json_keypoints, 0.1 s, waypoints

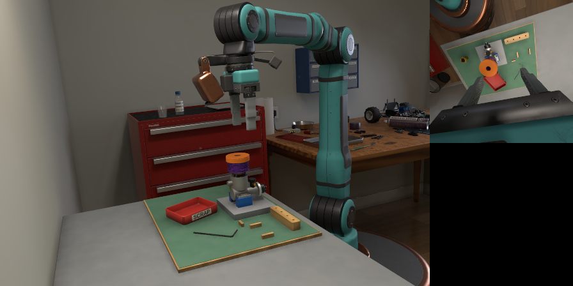R 494 280 242, -1 0 -100, 0 100 0, 80. Camera 803 1072 372, -28 -94 -20, -95 30 -8
{"arm": {"points": [494.2, 280.4, 361.7, 493.5, 230.4, 241.7, 493.5, 330.4, 241.7]}}

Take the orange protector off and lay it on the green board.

{"arm": {"points": [497.3, 237.7, 311.1, 497.3, 187.6, 191.2, 497.2, 287.6, 191.1]}}
